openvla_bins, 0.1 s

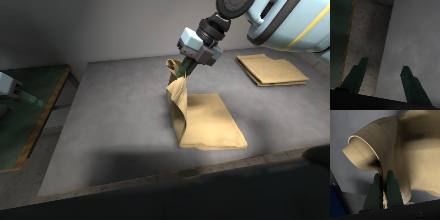R 52 -110 385, -43 58 69, 89 14 43, 8. L -429 -17 366, -5 36 93, 99 -12 9, 55. Base. Head -9 54. Camera 1245, 0 -58 -81

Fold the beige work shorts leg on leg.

134 128 129 127 119 135 16 128 128 128 128 128 128 128 128 128 128 128 128
